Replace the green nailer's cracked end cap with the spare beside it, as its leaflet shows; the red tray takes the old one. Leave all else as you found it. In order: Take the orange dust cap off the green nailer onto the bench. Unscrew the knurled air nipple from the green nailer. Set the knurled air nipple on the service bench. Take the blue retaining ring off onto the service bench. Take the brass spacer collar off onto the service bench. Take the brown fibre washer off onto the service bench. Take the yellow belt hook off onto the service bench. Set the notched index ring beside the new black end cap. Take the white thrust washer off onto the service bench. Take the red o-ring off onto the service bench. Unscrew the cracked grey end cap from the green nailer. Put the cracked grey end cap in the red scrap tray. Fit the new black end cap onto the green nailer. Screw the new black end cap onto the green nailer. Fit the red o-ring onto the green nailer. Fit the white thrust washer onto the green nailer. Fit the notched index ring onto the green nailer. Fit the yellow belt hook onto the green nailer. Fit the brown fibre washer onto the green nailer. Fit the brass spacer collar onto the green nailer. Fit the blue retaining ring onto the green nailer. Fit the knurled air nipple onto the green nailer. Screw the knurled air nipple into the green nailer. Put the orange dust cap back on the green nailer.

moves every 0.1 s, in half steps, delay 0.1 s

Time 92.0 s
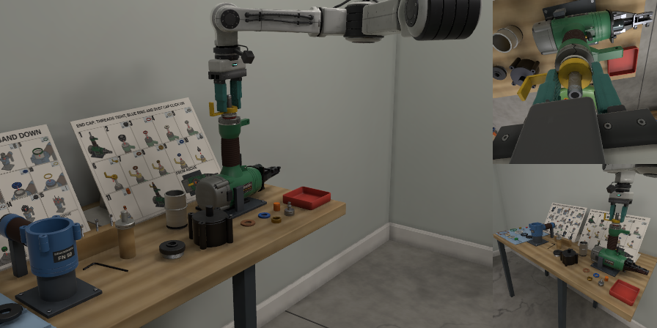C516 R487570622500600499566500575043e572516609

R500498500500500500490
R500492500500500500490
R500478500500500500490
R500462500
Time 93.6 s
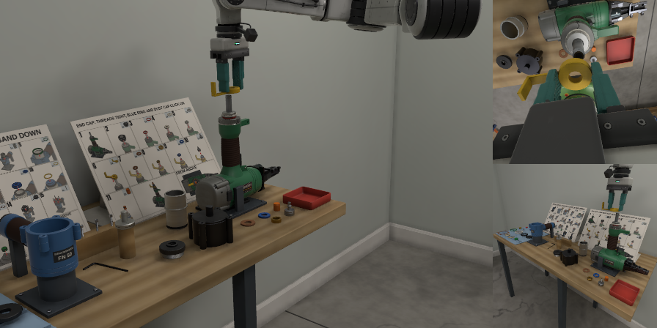C516 R491557614500600500566500575043e576510610

R535546419500500500500e536528502
R533564427e530536500
R526578440
R522588451
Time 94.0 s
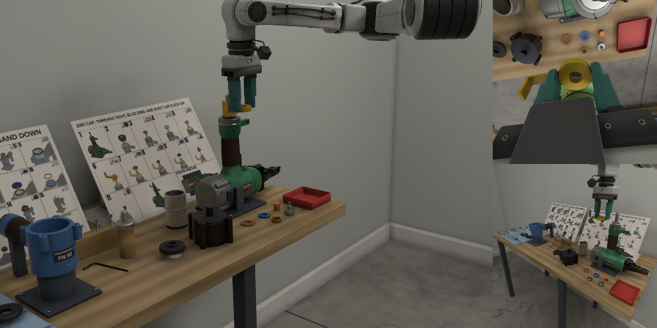C516 R498570598500600500566500575043e583518610

R519594459
R518594462
R516594462e511556486
R516594462e509552485
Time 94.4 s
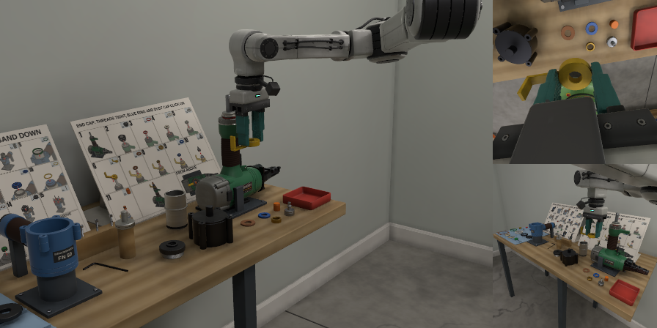C516 R502591590500600500566500575043e586531607

R518596462e510554483
R518596462e511556480
R517594464e510556478
R514594468e507554477
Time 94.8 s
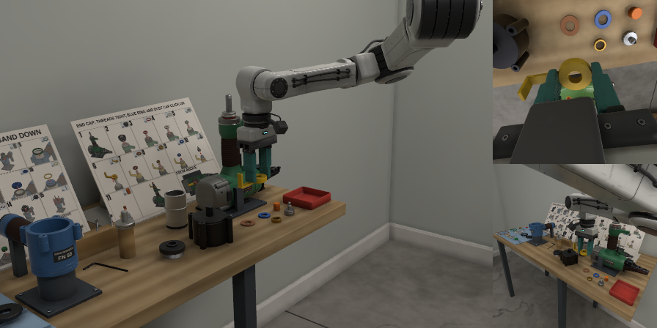C516 R505611582500600500566500575043e588543603

R511596476e502552475
R510592483e500548476
R506576489e500538480
R502556495e497526484
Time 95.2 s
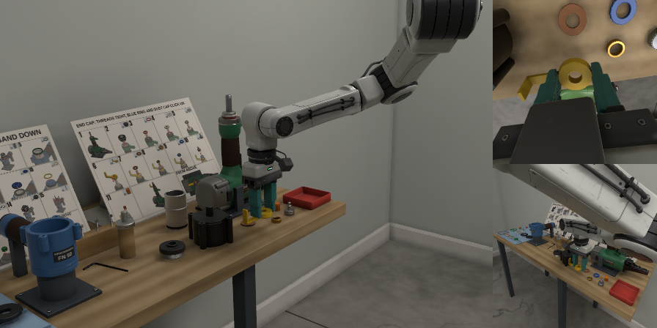C516 R507631578500600500566500575043e588553598

R502536499
R500524500
R500512500
hold
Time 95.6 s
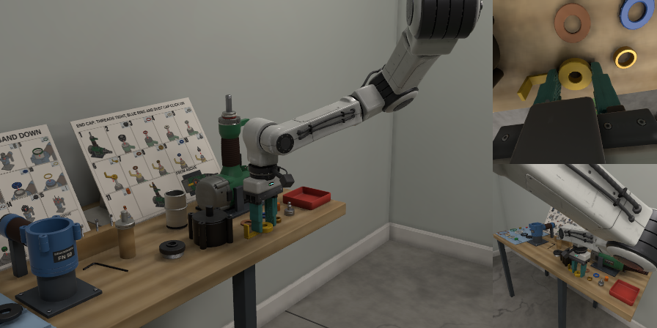C516 R507636577500600500566501575042e588555596

hold
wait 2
R500500500500500500516
hold
hold
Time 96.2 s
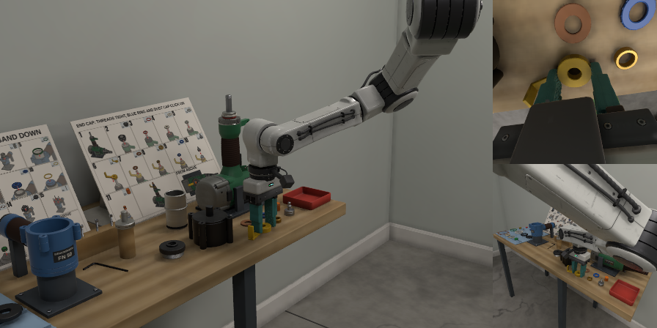C516 R507636578500600500566500575042e588555596

hold
hold
hold
R500486500
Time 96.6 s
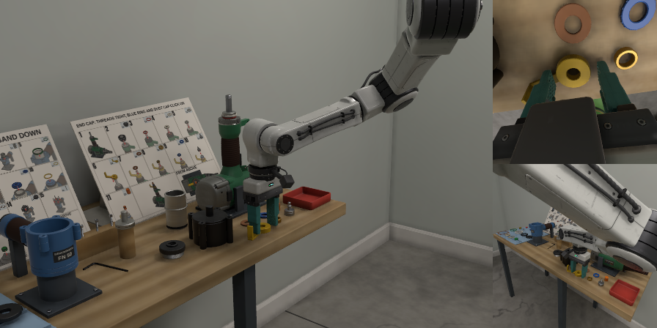C516 R507636577500600500566500575058e588555596

R501460502
R499432507500500500492
R493410514e498456525
R489400520e493444529
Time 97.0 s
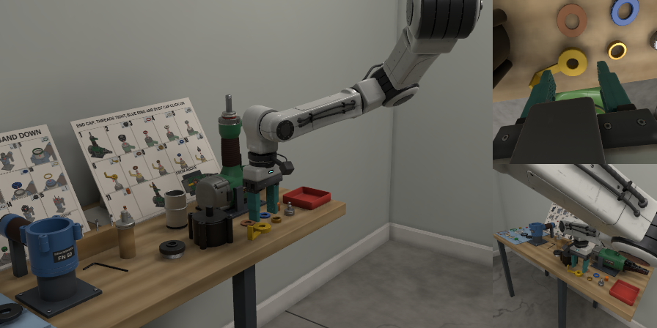C516 R507624579500600500566500575058e589550600

R486396528e492442527
R485398535e492442526
R484398538e488442523
R484398538e487440521
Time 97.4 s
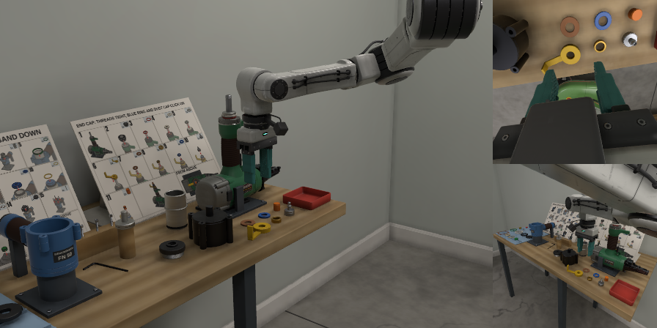C516 R503602586500600500566500575050e587537605

R484398538e488438518
R482398538
R481398537
R482400538
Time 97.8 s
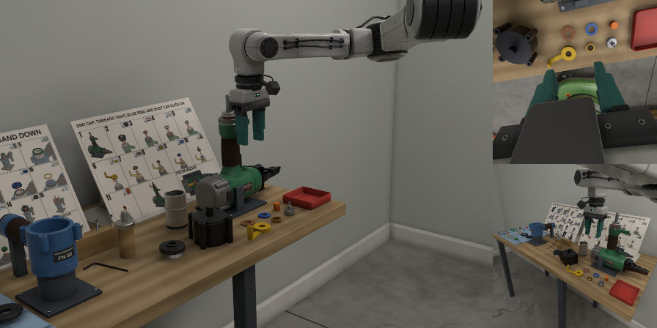C516 R500580594500600500566500575050e585524609

R482402543e480436509
R479408551e479434507
R471418563
R467440573
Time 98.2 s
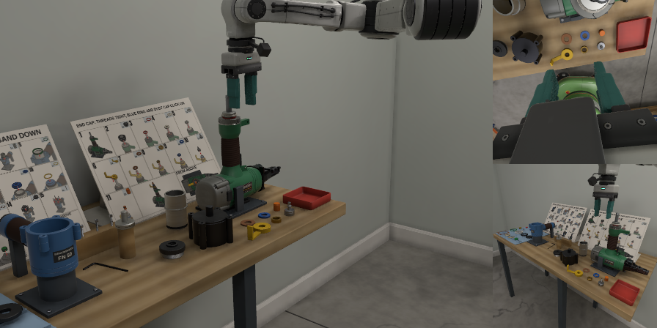C516 R495560605500600500566500575050e580512610

R464466581
R467496575
R476524556
R486550532e483522496
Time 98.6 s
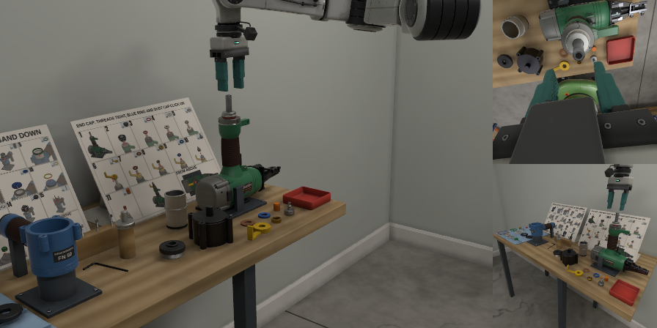C516 R488558620500600499566501575050e573510609

R494566516e497530497
R497566503e501532497
R500550500
R502530499
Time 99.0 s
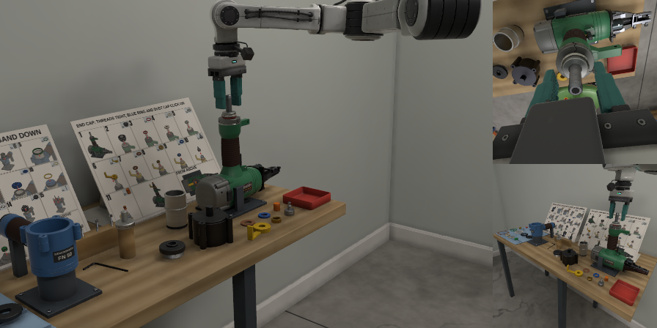C516 R487571622500600500566500575050e572516609

R502516499
hold
hold
R500500500500500500460
